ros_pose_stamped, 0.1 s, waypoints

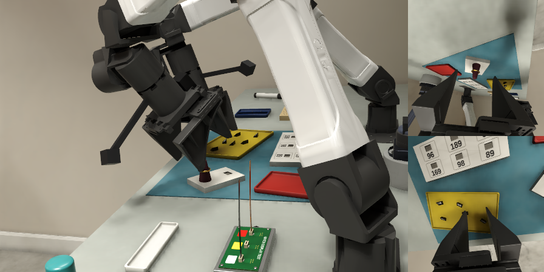R 350 -98 50, -27 -10 -96, -5 99 -9, 41. L 354 116 57, -35 -47 -81, 81 -59 -1, 75. Camera 36 765 298, 39 -88 -27, -92 -38 -8
right_pose: {position: {x: 0.3505, y: -0.0979, z: 0.0500}, orientation: {x: 0.021, y: -0.989, z: 0.047, w: 0.136}}
right_gripper: {position: 0.0410}
left_pose: {position: {x: 0.3542, y: 0.1159, z: 0.0565}, orientation: {x: 0.846, y: 0.434, z: -0.277, w: 0.137}}
left_gripper: {position: 0.0750}

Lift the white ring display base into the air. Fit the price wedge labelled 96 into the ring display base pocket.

right_pose: {position: {x: 0.3506, y: -0.0979, z: 0.0501}, orientation: {x: 0.024, y: -0.990, z: 0.046, w: 0.129}}
left_pose: {position: {x: 0.3547, y: 0.1169, z: 0.0565}, orientation: {x: 0.845, y: 0.436, z: -0.277, w: 0.137}}
